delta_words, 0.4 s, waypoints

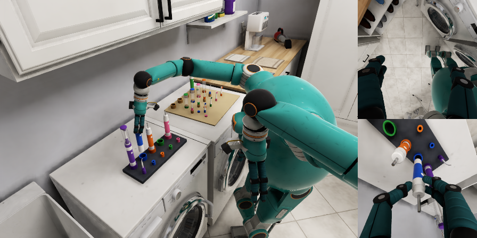R -230 569 798, -26 96 -7, 22 -1 -97, 19, tips 0 -18 145, 12 18 147, -12 18 146. L 164 495 429, 0 100 -1, -9 1 100, 126, tips 0 75 145, 12 -74 147, -12 -74 147. Base. Camera 772, -4 55 83, 100 7 0

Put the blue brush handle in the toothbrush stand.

R right 1 down 20 near 3 tipaway 0 close 15t500509497i500492498m500494498 L right 0 B500500500
